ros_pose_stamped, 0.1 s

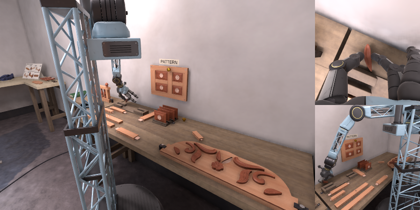R 115 860 43, 25 40 -88, 86 -52 1, 18, tips 0 -21 176, 30 112 167, 0 20 178, -30 112 168. Camera 85 -830 584, 20 92 -35, 98 -22 -2
pose: {position: {x: 0.1148, y: 0.8605, z: 0.0427}, orientation: {x: -0.843, y: -0.479, z: -0.216, w: 0.116}}
gripper: {position: 0.0180}
thumb: {thumb_x: 0.0000, thumb_y: -0.0214, thumb_z: 0.1763}
index: {index_x: 0.0303, index_y: 0.1120, index_z: 0.1668}
middle: {middle_x: 0.0000, middle_y: 0.0198, middle_z: 0.1782}
ring: {ring_x: -0.0303, ring_y: 0.1117, ring_z: 0.1676}

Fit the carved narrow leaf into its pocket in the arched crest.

pose: {position: {x: 0.1188, y: 0.8528, z: 0.0593}, orientation: {x: -0.838, y: -0.484, z: -0.217, w: 0.126}}
gripper: {position: 0.0030}
thumb: {thumb_x: 0.0000, thumb_y: -0.0177, thumb_z: 0.1753}
index: {index_x: 0.0303, index_y: 0.1103, index_z: 0.1679}
middle: {middle_x: 0.0000, middle_y: 0.0142, middle_z: 0.1766}
ring: {ring_x: -0.0303, ring_y: 0.1166, ring_z: 0.1630}
